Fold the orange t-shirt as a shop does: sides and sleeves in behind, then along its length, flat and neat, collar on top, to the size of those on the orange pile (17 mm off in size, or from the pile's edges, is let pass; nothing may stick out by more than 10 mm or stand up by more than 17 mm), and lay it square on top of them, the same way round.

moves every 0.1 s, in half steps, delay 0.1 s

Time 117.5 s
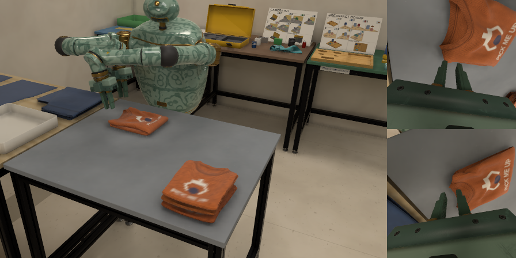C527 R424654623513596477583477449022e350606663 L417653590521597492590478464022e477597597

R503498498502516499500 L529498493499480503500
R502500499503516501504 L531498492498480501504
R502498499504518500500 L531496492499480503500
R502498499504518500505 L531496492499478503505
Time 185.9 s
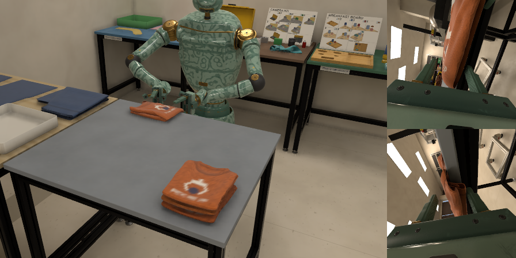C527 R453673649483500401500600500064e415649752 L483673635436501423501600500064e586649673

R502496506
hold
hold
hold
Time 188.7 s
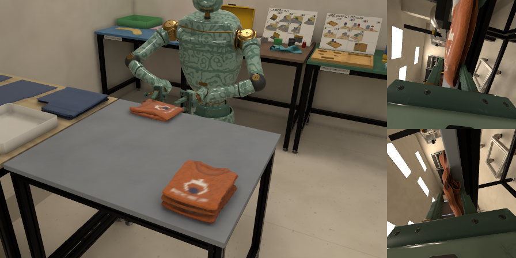C527 R454671651483500401500600500037e415649753 L483671637436500423500600500037e587649673

R501492502 L502490503
R501490502 L503490501500500500500
R502490499500500500497 L500492500500500500497
R499492498500500500507 L499492498500500500507
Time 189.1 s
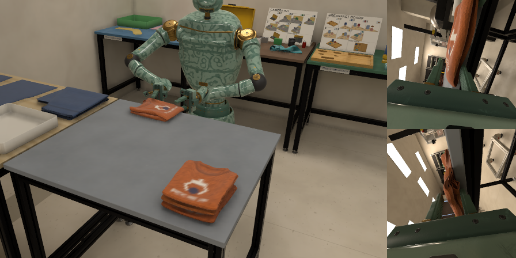C527 R454670651483500401500600500037e414649753 L484670637436500423500600500037e588649673

R499492498 L498492497
R499492498 L498492497
R500494496 L498494497
L499496498
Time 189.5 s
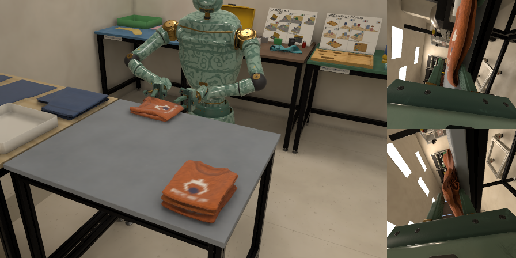C527 R454668650483500401500600500034e414648753 L483668637436500423500600500034e588648673

hold
R501498502500500500503 L501498502500500500503
hold
R501498502498500501496 L501498502500500500496
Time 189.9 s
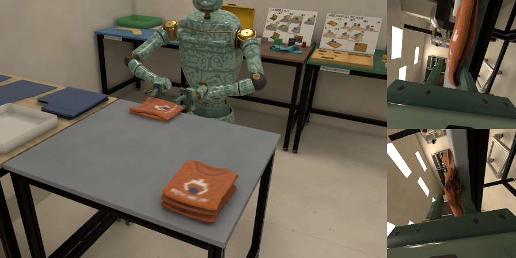C527 R454668650483500401500600500037e414648753 L483668636436500423500600500037e588648672

hold
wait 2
L500500500
hold
R500500500
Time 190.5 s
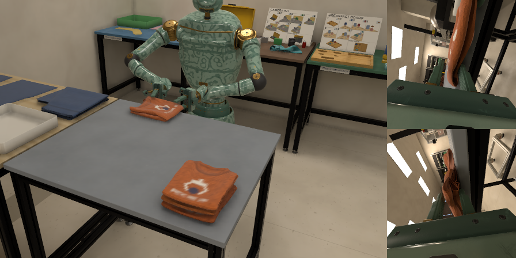C527 R454668650483500401500600500033e414648753 L483668636436500423500600500033e588648672

L501498502
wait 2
R499500503500500500493 L500500500500500500493
R499502503500500500487 L500502500500500500487
R501502502 L501502502
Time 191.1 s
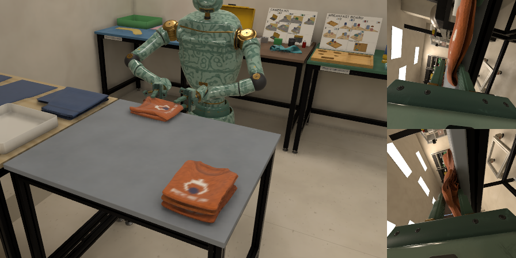C527 R454669650483500401500600500020e414648753 L483668636436500423500600500020e588648673

R502502499500500500490 L501502502500500500490
R500502500500500500490 L501502502500500500490
R501502502500500500496 L500502500500500500497
L501502502
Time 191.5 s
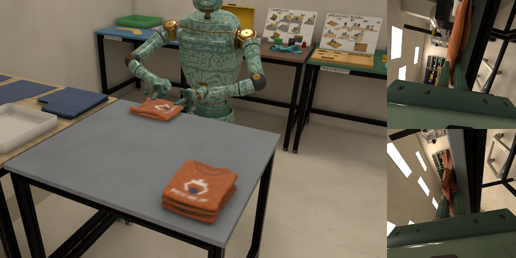C527 R454670650483500401500600500008e415648753 L483669636436501423501600500008e588648673

R501500502
hold
hold
L500498500500500500497
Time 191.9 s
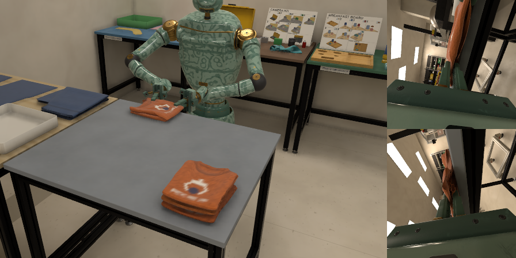C527 R454670650483500401500600500008e415649753 L483670637436501423501600500008e588648673

hold
L501498502
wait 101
L501500502
hold
L500500500
L500500500
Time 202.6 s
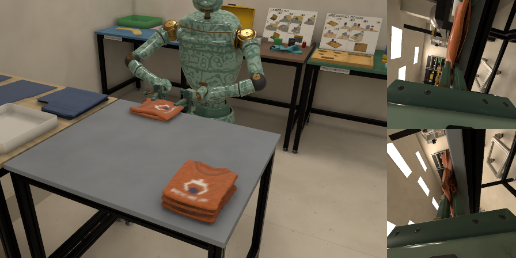C527 R454670650483500401500600500008e415649753 L483670637436501423501600500007e588648673

hold
R499498503 L501498502
R499494503 L501494502e500492496
R501488502 L501488502
R501484502 L501484502
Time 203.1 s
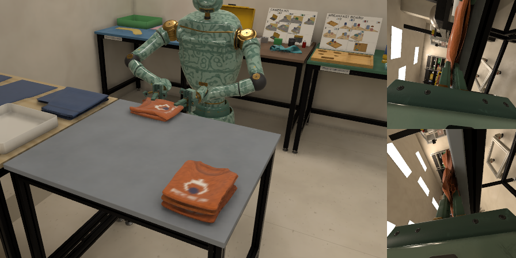C527 R454669650483500401500600500008e414648753 L483669637436501423500600500007e588648673

R502482503e493486497 L501480502498500501500
R499480503 L499478503
R501478502 L501478502
R501476502 L501476502
